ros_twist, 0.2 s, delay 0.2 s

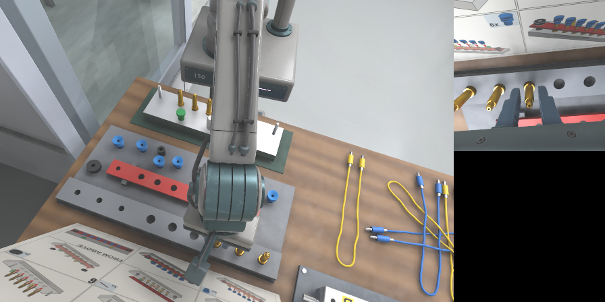R 671 86 51, 0 0 -100, -14 -99 0, 24. Camera 812 80 588, -53 -2 -85, -18 98 9

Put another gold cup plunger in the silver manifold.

twist: {linear: {x: 0.000, y: -0.001, z: -0.003}, angular: {x: 0.00, y: 0.00, z: 0.00}}
gripper: {position: 0.000}
